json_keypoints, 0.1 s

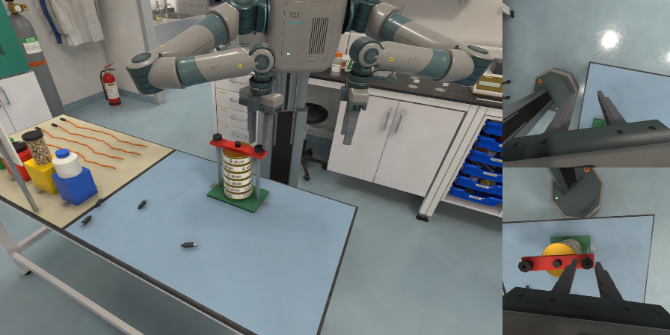R 448 -231 253, 0 0 -100, 73 68 0, 44. L 472 52 269, 0 0 -100, 95 -30 -1, 56. Base. Camera 1236 -387 712, -81 14 -57, 15 99 2
{"right": {"points": [448.2, -231.1, 372.8, 424.4, -252.8, 252.9, 471.4, -209.3, 252.8]}, "left": {"points": [472.8, 51.0, 388.6, 508.3, 40.1, 268.4, 436.3, 63.0, 268.8]}, "base": [0.0, 0.0, 0.000]}

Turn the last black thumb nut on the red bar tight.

{"right": {"points": [429.8, -231.0, 412.8, 405.8, -252.8, 292.9, 452.8, -209.3, 292.7]}, "left": {"points": [472.5, 51.3, 388.6, 508.1, 40.4, 268.5, 436.1, 63.3, 268.8]}}
